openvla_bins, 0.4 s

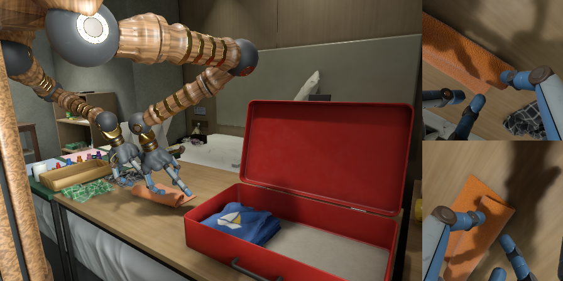R -172 183 1077, 28 86 43, -69 50 -53, 40, tips 0 -30 179, 144 0 159, 0 30 179, -146 0 158. L -327 167 1176, 29 85 43, -68 50 -53, 41, tips 0 30 179, 146 0 158, 0 -30 179, -146 0 157. Base. Camera 502, -4 -97 -23

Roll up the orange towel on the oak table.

123 145 123 149 133 105 52 128 128 128 128 128 128 128 128 128 128 128 128 124 145 123 147 132 106 53 128 128 128 128 128 128 128 128 128 128 128 128 128 128 128
